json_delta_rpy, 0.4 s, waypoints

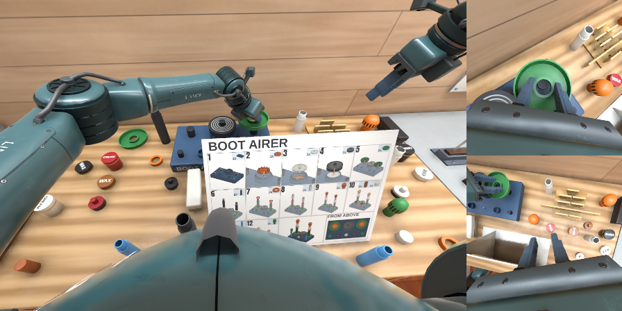R 465 -355 307, 32 14 -94, 40 -92 -1, 28. L 622 -104 130, 41 -41 -82, -71 -71 0, 38. Base. Head -3 49. Camera 107 -5 528, 65 -4 -76, -6 -100 0

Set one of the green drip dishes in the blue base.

{"right": {"position": {"x": -0.1, "y": 0.4, "z": 0.2}}, "left": {"position": {"x": 5.3, "y": -4.6, "z": -12.5}, "rotation": {"roll": -0.1, "pitch": -0.1, "yaw": -0.3}, "grip": 0.31}, "base": {"forward": 0.1, "left": 0.0, "turn_left": 0.0}, "head": {"pan": -0.1, "tilt": 0.0}}
